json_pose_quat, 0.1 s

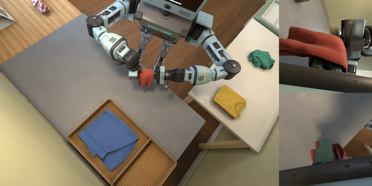R 527 -31 133, -7 21 -97, -95 -30 0, 0. L 513 19 165, 29 -93 -21, -26 -29 92, 12. Base. Camera 981 25 1041, -37 0 -93, -34 93 14
{"right": {"position": [0.527, -0.031, 0.133], "rotation": [0.067, -0.802, 0.587, 0.091], "gripper": 0.000}, "left": {"position": [0.513, 0.019, 0.165], "rotation": [0.594, 0.779, -0.016, 0.201], "gripper": 0.012}, "base": [0.000, 0.000, 0.000]}

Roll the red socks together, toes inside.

{"right": {"rotation": [0.068, -0.802, 0.587, 0.091], "gripper": 0.001}}
